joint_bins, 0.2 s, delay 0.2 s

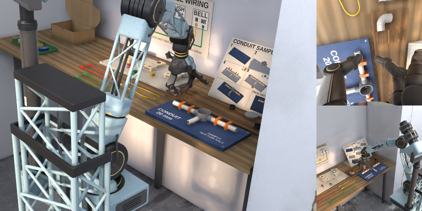R joints 2 16 23 106 -8 47 35, 675 201 85, 20 8 -98, 97 -18 18, 31, tips 0 -30 175, 30 120 161, 0 25 176, -30 119 162. Torso joints 296. Base. Camera -760 -1022 896, 66 62 -43, 71 -71 5

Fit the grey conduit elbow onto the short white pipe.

121 128 124 130 128 111 153 64 128 125 129 128 129 127 128 132 129 128 128 128 128 128 128 128
